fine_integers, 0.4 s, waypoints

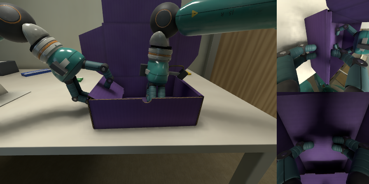R 502 -38 4, -1 11 -99, -100 -5 0, 42, tips 0 -30 129, 12 30 130, -12 29 130. L 498 99 58, 12 -68 -73, -4 -74 68, 32, tips 0 26 130, 12 -23 131, -12 -23 130. Base. Head 0 24. Camera 191 0 197, 91 0 -41, 0 -100 0
50234,-3754,373,-22231,21100,1257,4213,0,-2982,12910,1151,2967,13024,-1152,2914,13038,49834,9932,5751,23916,68,1577,3218,0,2600,12984,1151,-2332,13055,-1152,-2325,13048,0,0,0,-3,4203

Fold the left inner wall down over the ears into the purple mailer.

50148,-3679,-862,-22114,21008,1237,4731,0,-2992,12913,1152,3905,13825,-1151,2925,13028,50068,9830,3619,25996,152,1924,2850,0,2297,12983,1151,-2376,13113,-1151,-2289,13017,0,7,2,-7,4201
